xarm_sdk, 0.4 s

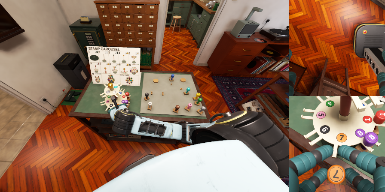R 424 -14 144, 71 5 -71, 7 -100 1, 5, tips 19 -12 129, 19 9 127, -19 17 131, -19 -19 131. L 292 451 398, 0 0 -100, 0 -100 0, 112, tips 19 66 131, 19 -66 131, -19 -66 131, -19 66 131. Base. Head -26 52. Camera 118 -30 622, 55 -27 -79, -44 -90 0
right.set_servo_cartesian([423.7, -14.4, 143.9, 179.4, -45.1, 4.6])
right.set_gripper_position(40)
right.move_thumb(18.5, -12.2, 128.7)
right.move_index(18.6, 9.3, 127.3)
right.move_middle(-18.6, 17.2, 130.7)
right.move_ring(-18.6, -19.2, 130.8)
left.set_servo_cartesian([291.6, 450.8, 398.0, -179.8, 0.2, -0.1])
left.set_gripper_position(850)
left.move_thumb(18.6, 66.1, 131.0)
left.move_index(18.6, -66.1, 131.0)
left.move_middle(-18.6, -66.1, 131.0)
left.move_ring(-18.6, 66.1, 131.0)
base.move(0.0, 0.0, 0.0)
head.move(-25.9, 52.5)

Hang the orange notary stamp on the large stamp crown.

right.set_servo_cartesian([435.4, -15.0, 127.0, 180.3, -45.0, 4.0])
right.set_gripper_position(39)
right.move_thumb(18.5, -12.0, 128.6)
right.move_index(18.6, 9.4, 127.3)
right.move_middle(-18.6, 6.8, 127.7)
right.move_ring(-18.6, -7.9, 127.3)
left.set_servo_cartesian([292.1, 450.3, 398.1, -179.9, 0.3, -0.1])
